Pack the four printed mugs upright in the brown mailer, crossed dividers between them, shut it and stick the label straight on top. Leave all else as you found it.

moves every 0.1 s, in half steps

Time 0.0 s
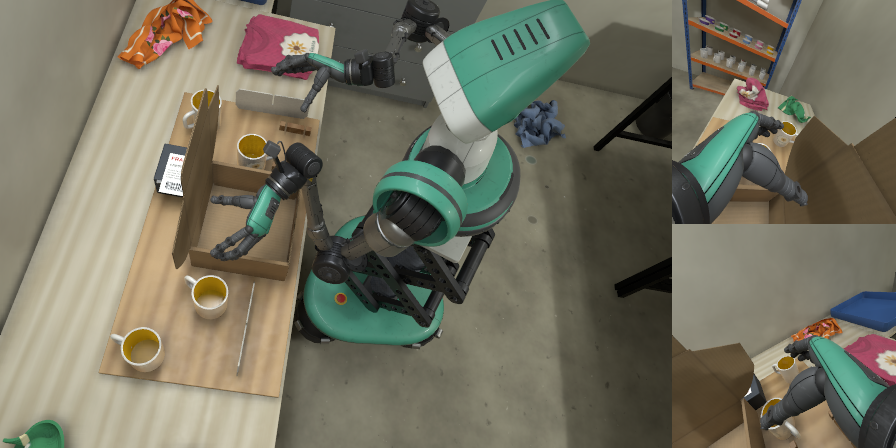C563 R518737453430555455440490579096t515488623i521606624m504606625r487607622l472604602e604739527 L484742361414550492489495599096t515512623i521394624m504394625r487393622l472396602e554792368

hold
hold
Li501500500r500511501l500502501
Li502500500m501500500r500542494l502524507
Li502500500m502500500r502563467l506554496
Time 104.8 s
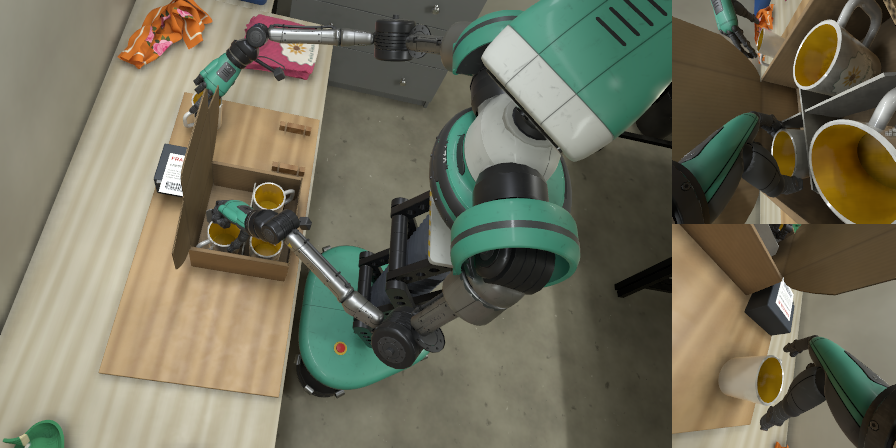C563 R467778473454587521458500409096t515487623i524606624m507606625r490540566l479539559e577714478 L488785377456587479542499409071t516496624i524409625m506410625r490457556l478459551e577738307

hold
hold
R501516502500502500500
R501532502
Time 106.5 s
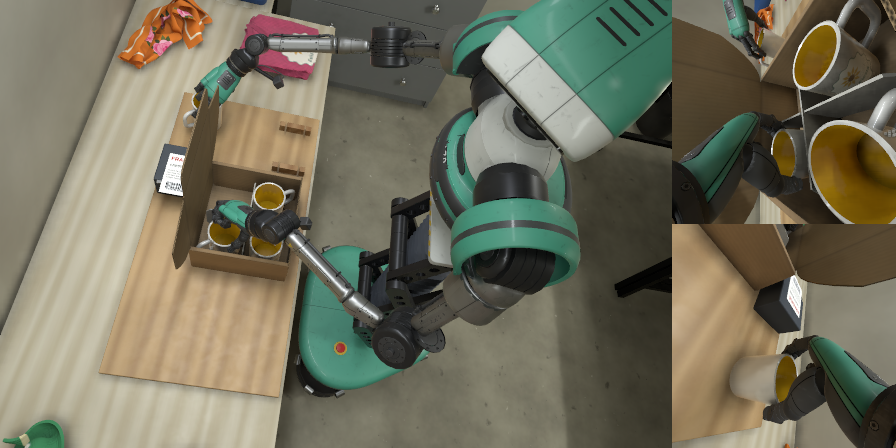C563 R467785473455587521458500409079t515498624i523592625m506594625r490540566l479539559e574716474 L488785377457587479542499409071t515495624i524409625m506410625r490457556l478459551e577738307

Rt500506500i500494500m500495500
Rt500506500i500499500m500495500
Rt500501500m500495500
Rt500511501i500494501
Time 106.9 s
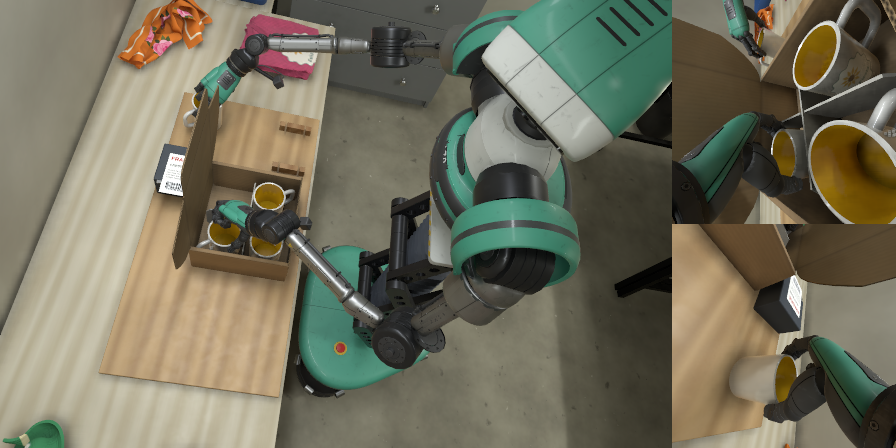C563 R467785473455587521458500409075t516500624i524591625m506590625r490540566l479539559e574716474 L488785377457587479542499409071t515495624i524409625m506410625r490457556l478459551e577738307

Rt501529499i499484500m500488499r500500497l500501498
Rt502546493i499477498m499480497l500500497
Rt503550490i498475497m499477496r500500497l501500497
Ri498474498r500500497l501500498
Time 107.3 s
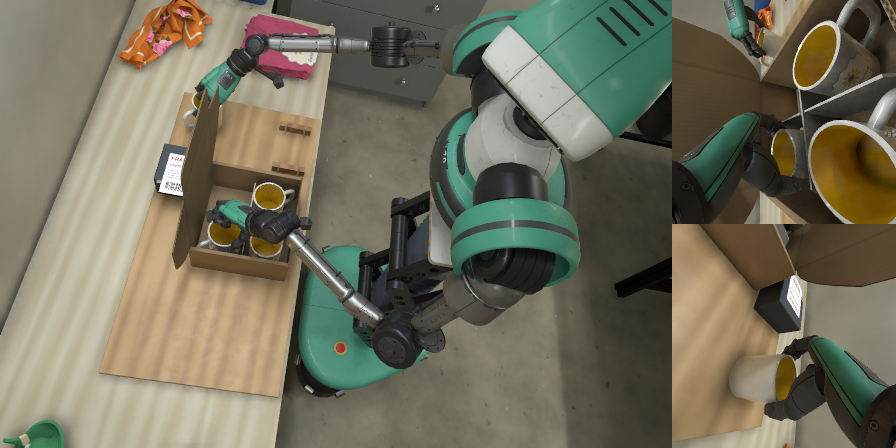C563 R467785473455587521458500409071t516503624i524589625m506589625r490540562l479539556e574716474 L488785377457587479542499409071t515495624i524409625m506410625r490457556l478459551e577738307

Rr500500497l501501498
Ri498474497r500500497l500500498
Rm500476495r500500497l500500498
hold
Rr500501497l500501498
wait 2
Rr499501499l500501499
hold
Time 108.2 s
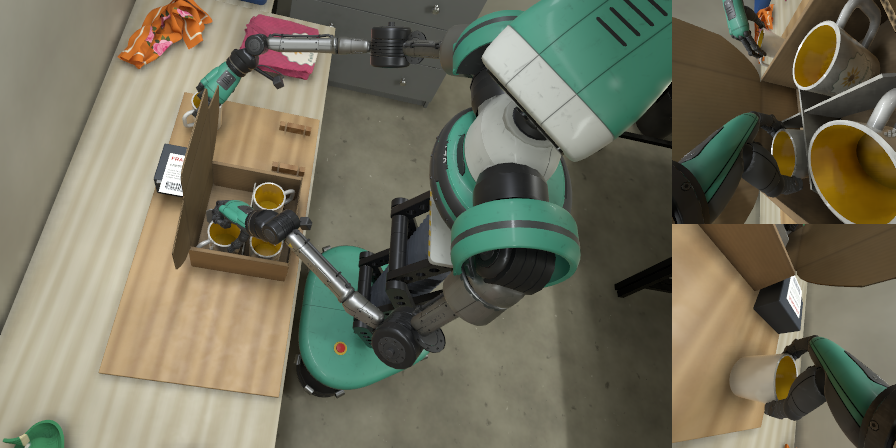C563 R467785473455587521458500409071t516504625i524589625m506590625r490542556l478541551e574716474 L488785377457588479542499409071t515495624i524409625m506410625r490457556l478459551e577738307

hold
Rr500502499
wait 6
L500502500t502474498i498514500m500513499
R500502500500498500500 Lt499500500i500501500m500501500
Lt500501500i500499500m500499500
R500498500 L499500498t500501500i500498500m500498500
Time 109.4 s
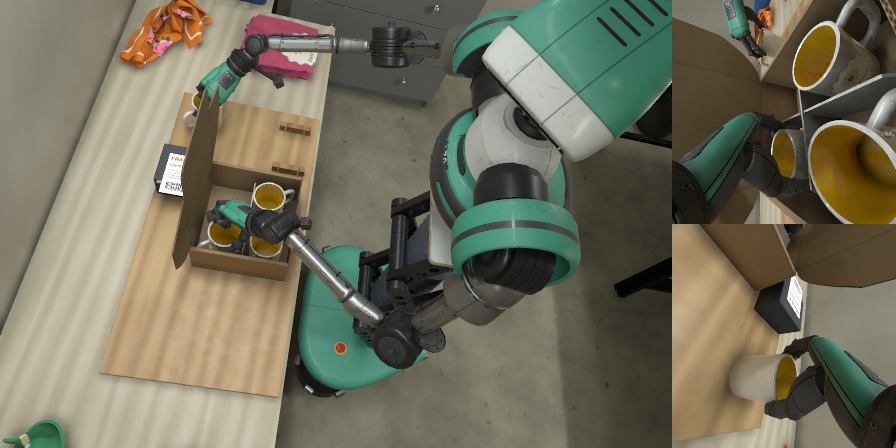C563 R467785473454587521459500409071t516504625i524589625m506590625r490543556l478541551e574716474 L488785378456587479542499409075t515498624i523407625m506409625r490457556l478459551e577738307

R500488500 Lt501501500i500498500m500498500
R502474499 L500496500t501502500i500498500m500498500
R515454496 L500478500t500508499i500493500m500493500r500500503l500500502
R537442490500502500500t501548489 L501458498t500508500i500495501m500492500r500501504l500501503
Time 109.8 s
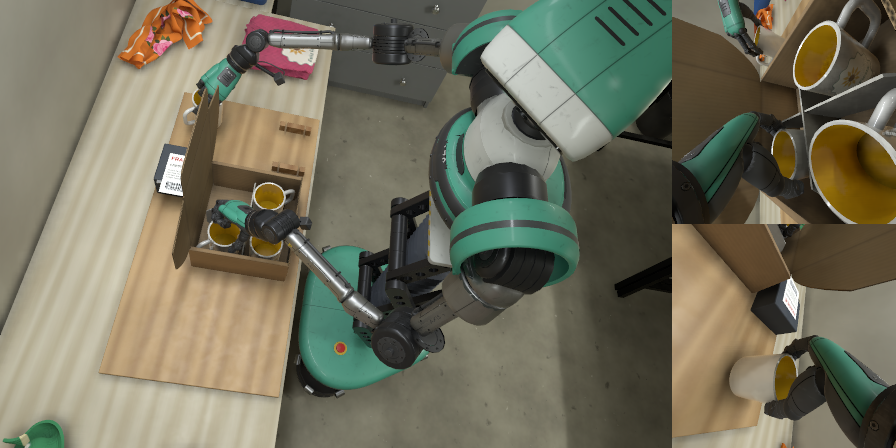C563 R468781473455587521458500409071t516504625i524589625m506589625r490543556l478541551e577715477 L488784377457588479542498409083t515501624i524403625m506405625r490458557l478459551e577738307

R563434479500504500500 L503448487t500504500i500496500m500495500r500502507l501502506
R581432471 L506450469500502500500t500499500i500501500m501500500
R589436462498502501500e584460567 L510460435500504500500t499500500i500503500m500503500r500500503l500500503
R587440454498504501500 L511470408i500503500m500503500r500500502l500500502
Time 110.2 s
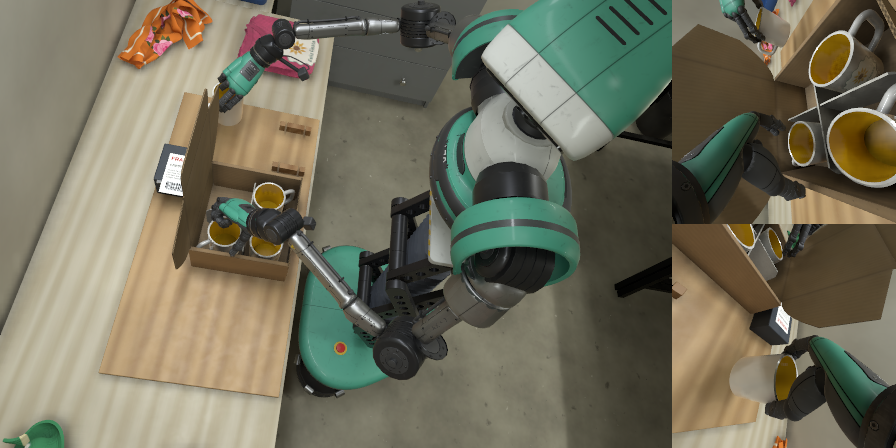C563 R483768468455586522456500410071t515504624i524589625m506590625r490543556l478541551e595710492 L489774371456587479540499408089t515504624i523401625m506401625r490459563l478461557e578735300

R584444443 L507476393r500500502
R575444431499504498500 L501476392t500499500e525466421
R555450419 L491478393r500500502l501500501e521462428
R536456408500504500500 L487480394e518458433
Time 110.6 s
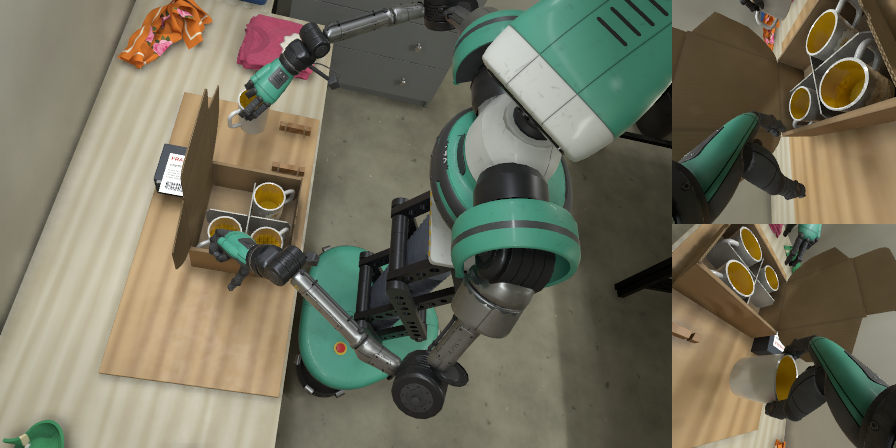C563 R499757453456586523454500411071t515504624i524589625m506590625r490543556l478541551e605702499 L489769348456587480540499408086t515504624i523403625m506403625r490459565l478461559e583728283

R514466397500504500500 L485482394500498500500
R496472391500504500500 L484484392
R482480391498504501500 L486488392
R472488392 L491492395499498498500
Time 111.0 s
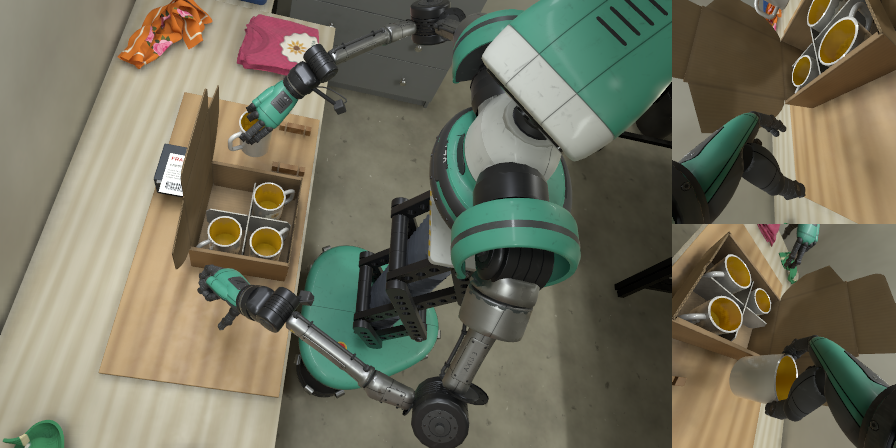C563 R499751431456586525451500413071t515504624i524589625m506590625r490543556l478541551e597711492 L486765326456587480540499409086t515503624i523403625m506403625r490459566l479461559e586717269

R466496393500502500500t503548490 L494494415
R464498400500504500500 L495496439
R469502419 L496498468
R479506442 L499498488
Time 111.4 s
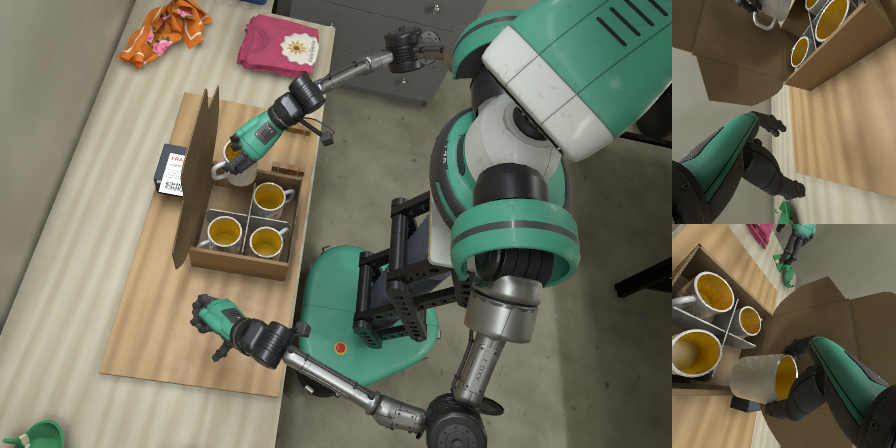C563 R492752411458587526449501414071t515503624i524589625m506589625r490543556l478541551e584721476 L485765312457588480541499409086t515503624i523403625m506403625r490459566l479461559e588710263

R488504470
hold
hold
hold
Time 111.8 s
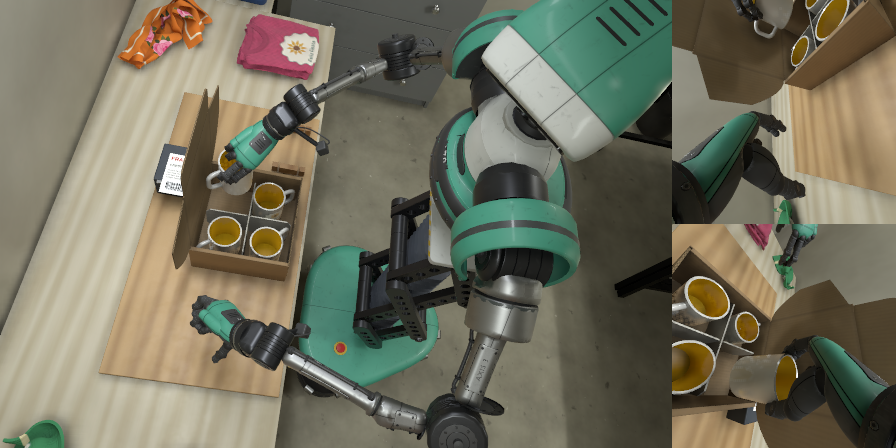C563 R490752407457587526449500414071t515503624i524589625m506589625r490543556l478541551e582722473 L485764312457588479541499409086t515503624i523403625m506403625r490459566l479461559e588710263

hold
R502498499500502500500
R500510500499500502500 Lt500506500i500495500m500495500
R496532499499498502500 Lt500509499i500492499m500491500
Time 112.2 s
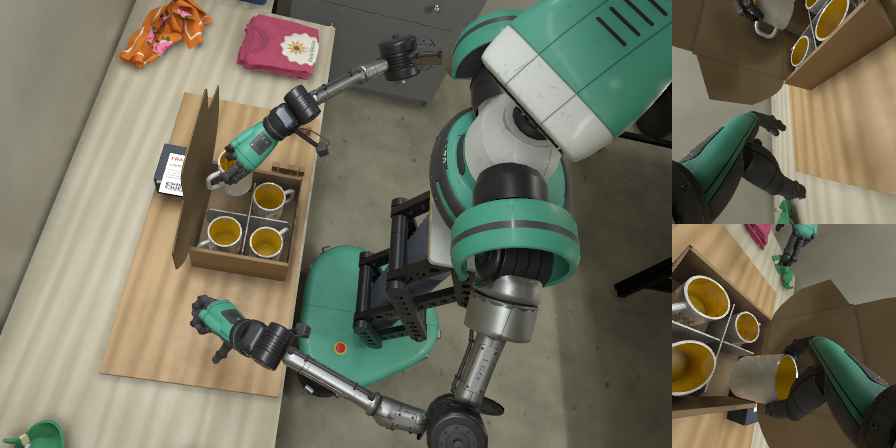C563 R490754407456586525449499414071t515503624i524589625m506589625r490543556l478541551e582722473 L485764312457588479541499409093t515507624i524399625m506400625r490459566l479461559e588710263

R496554499499496502500t504548490
R498568499 Li500497499
R500576500
R502578499
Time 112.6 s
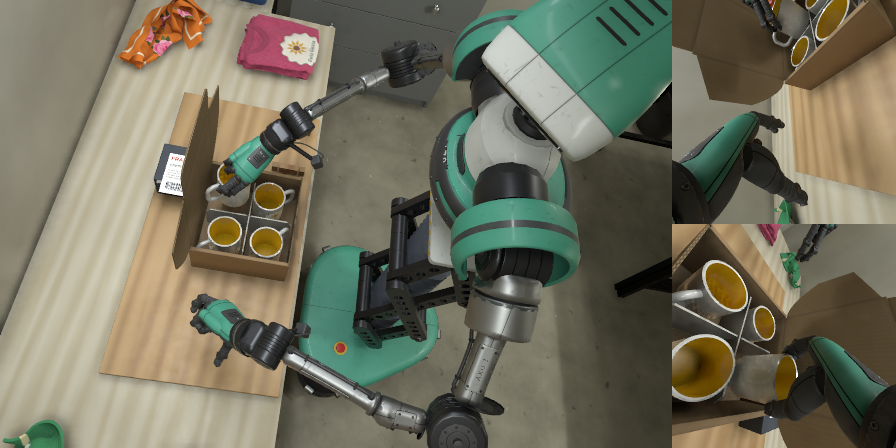C563 R489769407456586524450499413071t516503624i524589625m506589625r490543556l478541551e585725471 L485764312457588479541499409096t515512623i524394624m506394625r490459566l479461559e588710263

R501572498
R501570498
R502556499
R502536499
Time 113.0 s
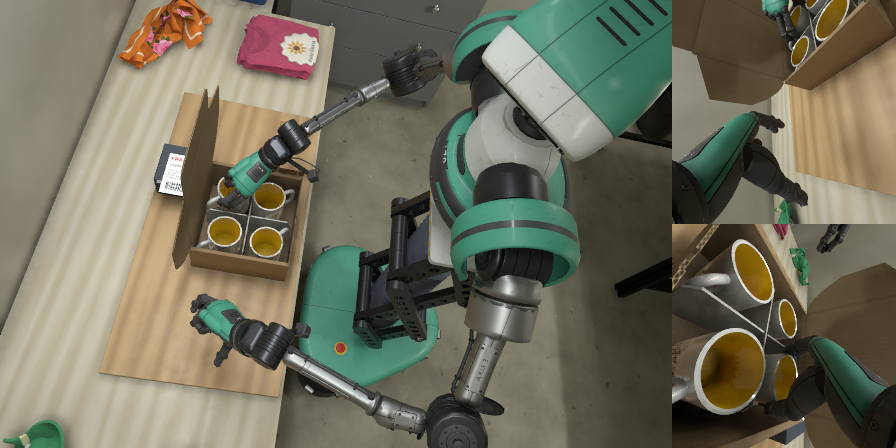C563 R489783407456586524451499413071t516503624i524589625m506589625r490543556l478541551e587729468 L485764312457588479541499409096t515512623i524394624m506394625r490459566l479461559e588710263

R500516500
hold
R502500499
hold
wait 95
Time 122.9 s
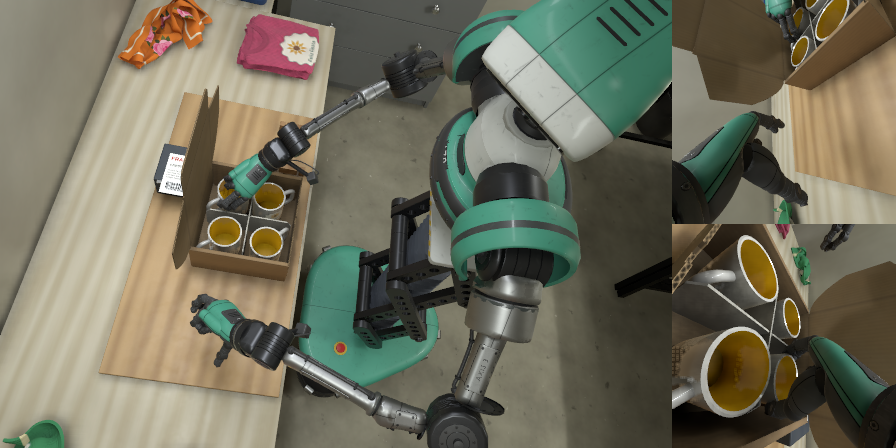C563 R489785407455586524451499413071t515503624i524589625m506589625r490543556l478541551e587729467 L485764312457588479541499409096t515512623i524394624m506394625r490459566l479461559e588710263

Rt502546491i498475497m500478496 L499498502500498500500t500497501i500502501
Rt501523499i499488500m500489499 L494492508508490498500t500489501i500510501m500506500
Rt501500500i500500501m500500501 L489484515514482492500t500484501i500515501m500512500
Rt500499500i500501500m500501500 L483474521524472488500t500487500i500512500m500512500
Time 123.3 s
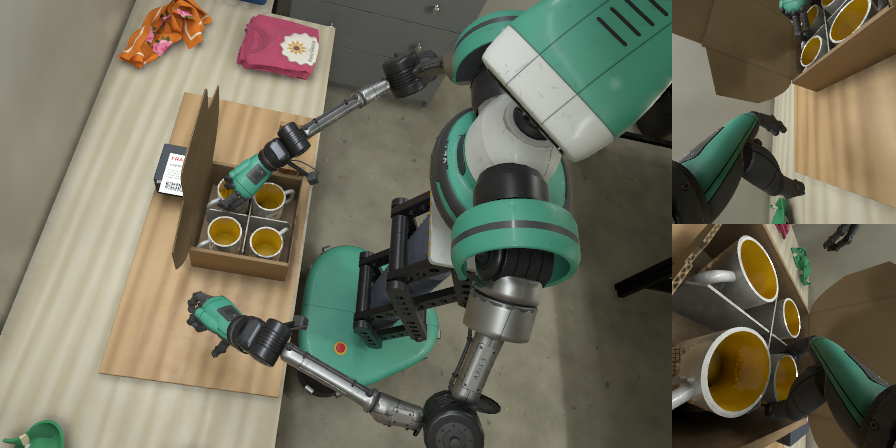C563 R489785407455586524451499413074t515502624i524591626m506591626r490543556l478541551e587729467 L484762314462591482550503413079t515499624i524407626m506403625r490459566l479461559e587712265

Rt500499500i500501500m500501500 L478470526531464484500t500489500i500510500m500512500
Rt500499500i500501500m500501500 L475466529535460483500t500487500i500512500m500512500
R501496502t500498500i500503500m500503500 L473466530537458482500t500486500i500512500m500512500
R501478502t500493500i500508500m500508500r500499502l501498502 L473466530536456480500t500488500i500511500m500512500
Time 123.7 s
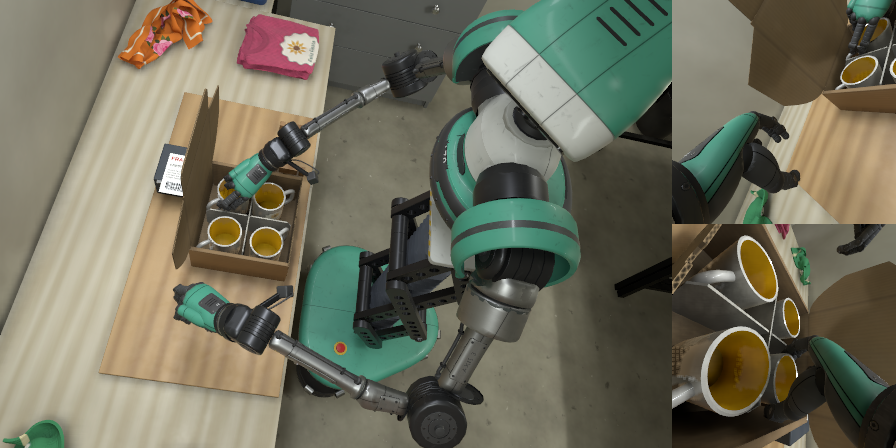C563 R490784407455586524451499413080t515499624i524594626m506594626r490543556l478541551e587729467 L479756321478597497574515434049t515484624i524421626m506418625r490459566l479461559e583718271

R501460502500502500500t500495500i500506500r500498506l500498505 L475466531536456480500t500490500i500512500m500512500
R504446509496508499500t500498500i500502500m500503500r500499504l500498505 L475466531537456482500t500491500i500512500m500512500
R513438519489516497500i500498500m500499500r500497504 L475466529537456482500t500492500i500506500m500512500
R529430538482528494500r500498504l501500502 L474462527536456480500t500498500i500505500m500505500
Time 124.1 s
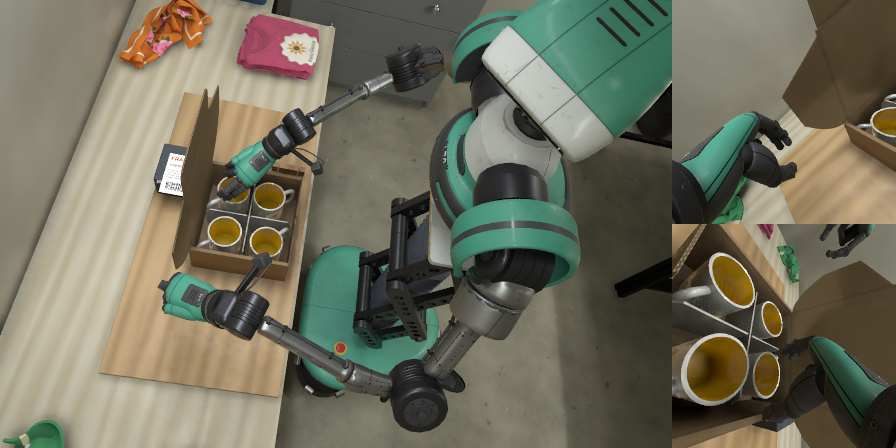C563 R491772409459588523443495418086t516496624i524597626m506598626r490540562l478539556e589728471 L473749328490598518593516466025t515473624i524433626m506433626r490459566l479461559e577723279

R543424553479534491500t499499500l501500502 L474462527536456480500t500497500m500504500
R547420562477538492500 L474462527537456482500t500494499i500505499m500503499r500500499
R548420564475538492500r500500502l500500502 L476464527537458482500t500499500i500501500m500502500r500501500
R546422565475540490500 L478470528534460481500t499500500
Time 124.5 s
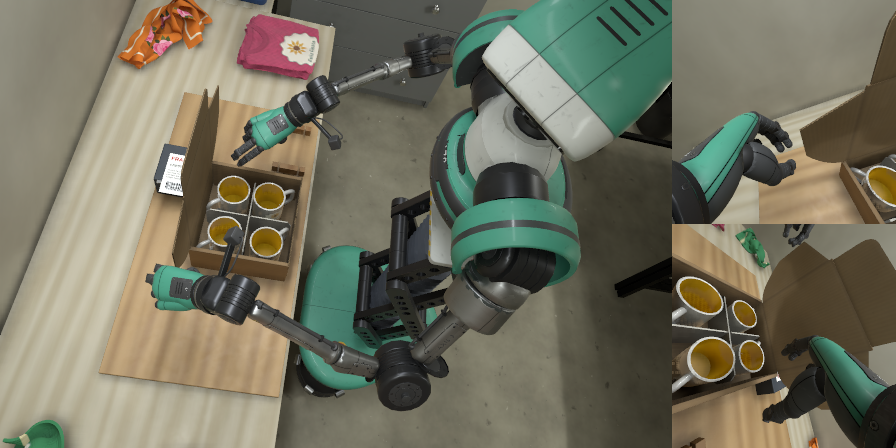C563 R502756422469594516423485438087t515496625i524597626m506598626r490539565l479539559e599725480 L468741334494591541600507500019t515470624i524437625m506436625r490460566l479461559e572726287

R542420566474542488500r500501501 L483482531529464484500t500501500
R532416568470546489500 L493500535518476491500
R520416567464552491500 L501512537
R497418561458560490500 L505518534
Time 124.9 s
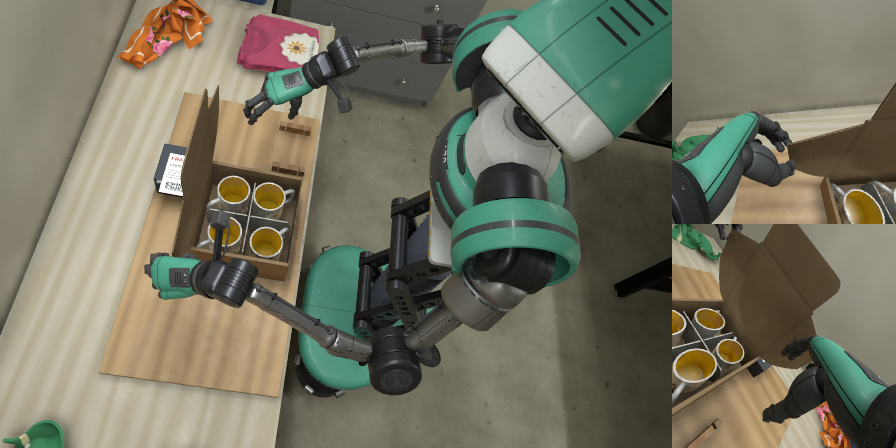C563 R508738435479598502406480473087t515496625i524597626m506598626r490540566l479539559e608720487 L467741342493586550599500515019t515470624i524436626m506436626r490460566l479461559e570729294

R470424551454564489500 L503516526
R436440533452566492500 L500510515
R411458515451566494500 L499504504
R396476498453562496500
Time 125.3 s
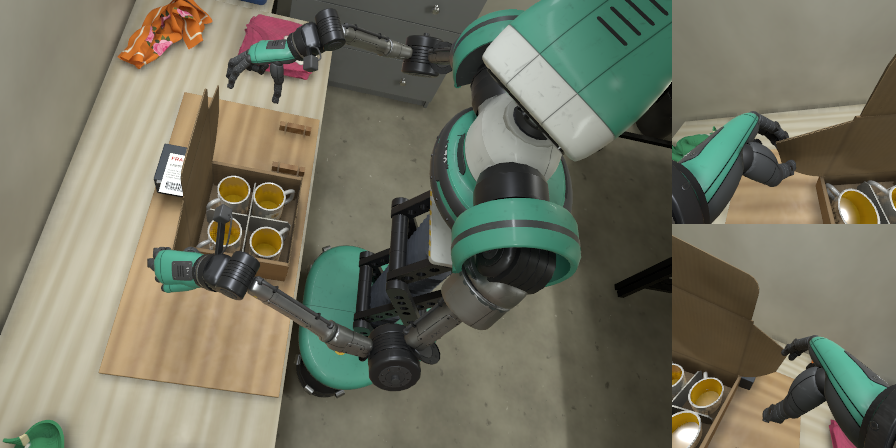C563 R494727440479595476404485526087t515496625i524597626m506598626r490540566l479539559e598725479 L467743345493587550599500515019t515470624i524436626m506436626r490460566l479461559e570730296

R392490489458556497500
R396504482462550497500
R405516477468544498500
R428528477481528499500
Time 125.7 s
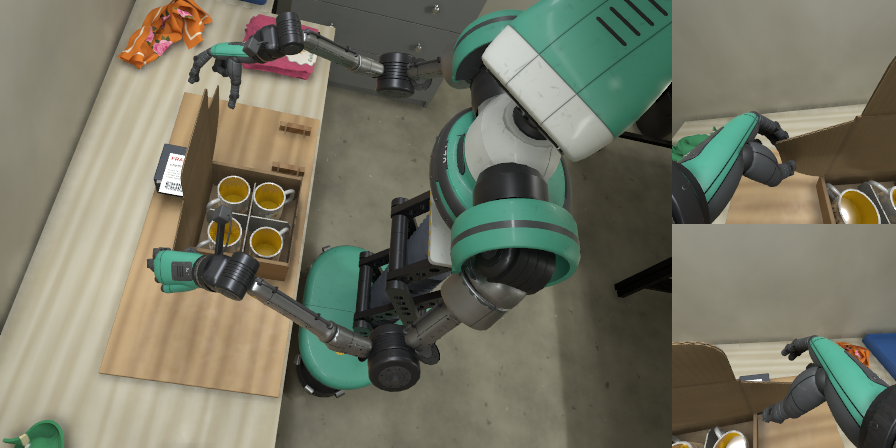C563 R473728436471588461419499558087t515496625i524597626m506598626r490540566l479539559e581728464 L467743345493587550599500515019t515470624i524436626m506436626r490460566l479461559e570730296

R452530484492512500500
R477520492
R493508496
hold
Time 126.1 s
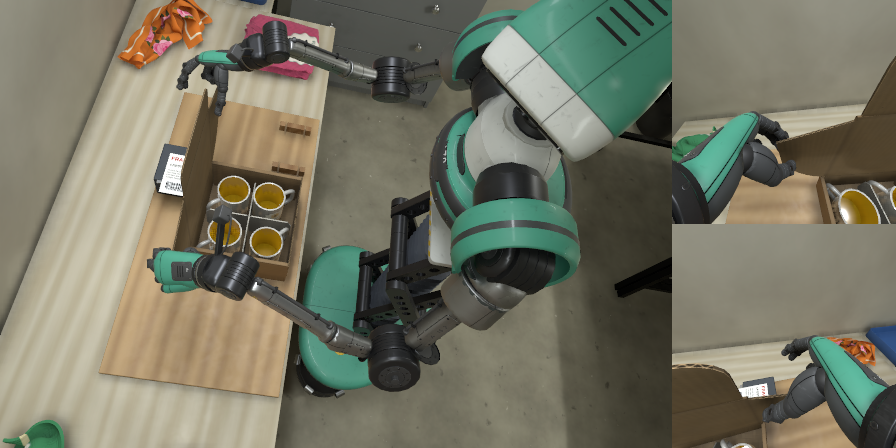C563 R468732434470587460420500560087t515496625i524597626m506598626r490540566l479539559e578728459 L467743345493587550599500515019t515470624i524436626m506436626r490460566l479461559e570730296

hold
R499500496t500502500i500498500m500498500 L499500498499500498500t500498501i500504500m500503500
R498500492t500508500i500492500m500493500 Lt500496501i500506500m500505500
R500498494t500511500i500489500m500489500 Lt500495500i500506500m500506500
